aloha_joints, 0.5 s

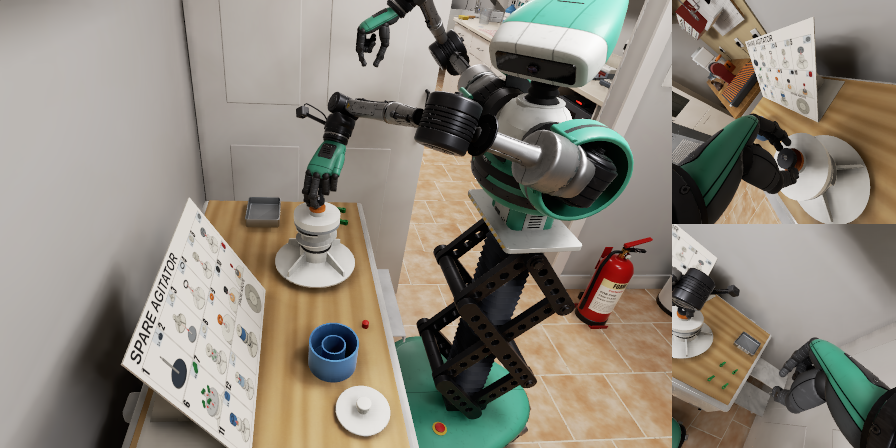R joints 143 78 -91 120 -82 99 -138, 364 -291 465, 0 0 -100, 100 0 0, 7, tips 15 31 124, 15 62 125, 6 44 75, -10 40 66, -21 39 59. L joints 114 5 -112 80 87 -100 133, 511 20 219, 1 0 -100, -45 -89 0, 34, tips 16 -22 125, 24 -71 126, 5 -71 126, -10 -41 59, -22 -41 53. Torso joints 321. Base. Camera 570 923 751, -10 -83 -56, -99 8 6
[1.987, 0.084, -1.960, 1.396, 1.520, -1.746, 2.314, 0.36, 0.016, -0.022, 0.125, 0.024, -0.071, 0.126, 0.005, -0.071, 0.126, -0.010, -0.041, 0.059, -0.022, -0.041, 0.053, 2.497, 1.363, -1.594, 2.086, -1.430, 1.720, -2.408, 0.08, 0.015, 0.031, 0.124, 0.015, 0.062, 0.125, 0.006, 0.044, 0.075, -0.010, 0.040, 0.066, -0.021, 0.039, 0.059, 0.321, 0.000, 0.000, 0.000]

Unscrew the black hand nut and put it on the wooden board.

[2.020, 0.476, -1.947, 1.839, 1.196, -1.155, 1.451, 0.36, 0.015, -0.022, 0.125, 0.024, -0.071, 0.126, 0.006, -0.072, 0.125, -0.010, -0.041, 0.064, -0.021, -0.038, 0.058, 2.494, 1.367, -1.596, 2.091, -1.433, 1.717, -2.408, 0.08, 0.015, 0.031, 0.124, 0.015, 0.063, 0.125, 0.006, 0.043, 0.075, -0.010, 0.040, 0.066, -0.021, 0.039, 0.059, 0.323, 0.000, 0.000, 0.000]
